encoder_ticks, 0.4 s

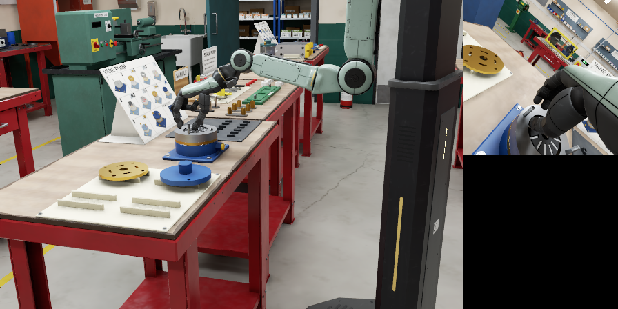R joints -18 -6 108 13 -52 -16, 544 208 108, 22 13 -97, 83 49 26, 27, tips 19 33 149, 31 79 150, 8 79 150, -13 48 80. Torso joints 813. Base. Camera -507 1352 490, 58 -76 -30, -80 -60 -2
1848,1979,3280,2195,1460,1865,27,19,33,149,31,79,150,8,79,150,-13,48,80,813,0,0,2048

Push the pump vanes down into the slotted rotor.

1845,1979,3257,2198,1488,1861,27,19,33,149,31,79,150,8,78,150,-13,49,80,813,0,0,2048
